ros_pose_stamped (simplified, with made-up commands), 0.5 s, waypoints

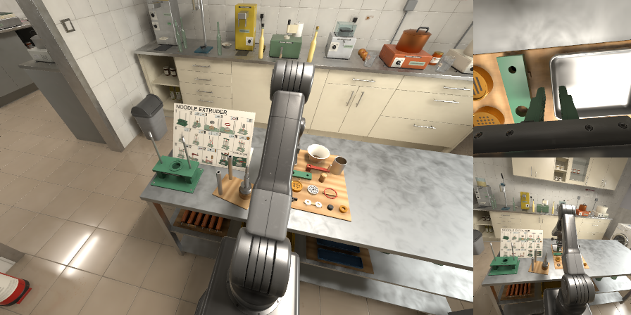R 642 -75 43, 0 0 -100, 100 -3 0, 20. Base. Head 13 45. Camera -88 18 762, 69 16 -71, 23 -97 0
pose: {position: {x: 0.6425, y: -0.0747, z: 0.0432}, orientation: {x: -0.718, y: -0.696, z: 0.001, w: 0.001}}
gripper: {position: 0.0205}
base: {forward: 0.0000, left: 0.0000, turn_left: 0.000}
head: {pan: 0.232, tilt: 0.785}

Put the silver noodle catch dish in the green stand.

pose: {position: {x: 0.6429, y: -0.0741, z: 0.0280}, orientation: {x: -0.715, y: -0.699, z: 0.001, w: 0.001}}
gripper: {position: 0.0004}
base: {forward: -0.0002, left: -0.0002, turn_left: 0.000}
